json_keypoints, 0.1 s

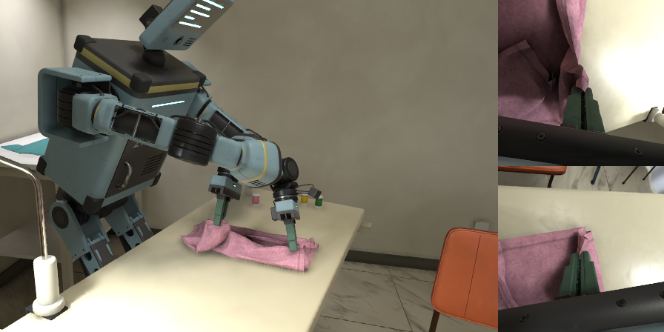R 605 -72 807, 34 -37 -86, 9 -90 42, 2. L 392 -97 843, 3 -46 -89, -7 -89 46, 3. Base. Camera 857 -1044 1303, -36 89 -27, 92 39 5
{"right": {"points": [563.5, -28.2, 910.8, 603.9, -62.2, 802.4, 605.9, -82.4, 811.8]}, "left": {"points": [388.3, -41.9, 949.6, 390.8, -107.3, 848.5, 392.5, -87.0, 838.0]}, "base": [0.0, 0.0, 0.000]}

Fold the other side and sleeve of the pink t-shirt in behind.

{"right": {"points": [568.1, -46.0, 916.5, 604.8, -74.7, 805.5, 606.4, -93.3, 812.6]}, "left": {"points": [389.0, -65.3, 951.0, 394.3, -126.1, 847.2, 395.3, -108.1, 838.6]}}
